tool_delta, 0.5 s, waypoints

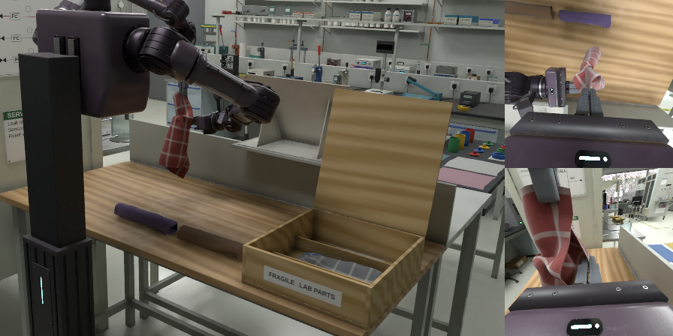R -217 389 1925, -82 17 55, 56 0 83, 2. L -232 277 1895, 0 100 -1, -83 0 56, 2. Base. Camera 1544, 1 28 96, 100 -4 0

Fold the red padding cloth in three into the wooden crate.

R500500500500500500498 L500500500500500500514 B500500500
